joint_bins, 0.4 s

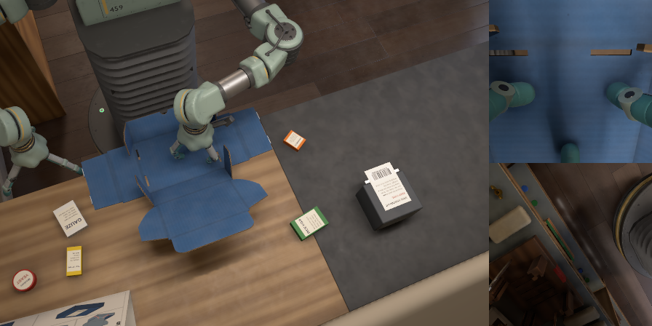R joints 93 72 -106 123 -125 96 83, 371 -369 806, -1 -2 -100, -48 88 -1, 142, tips 0 -109 127, 94 54 130, -96 55 128. L joints 88 18 -88 93 -128 111 69, 496 35 857, 0 -1 -100, 87 49 -1, 69, tips 0 43 147, 36 -21 146, -36 -21 147. Torso joints 276. Base. Camera 1010 -113 2024, -34 20 -92, 37 93 6

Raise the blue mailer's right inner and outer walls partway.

142 117 131 138 135 142 140 255 128 128 128 128 128 128 128 128 128 128 128 128 128 128 128 128 132 128 128 128 128 128 128 128 128 128 128 128 128 128
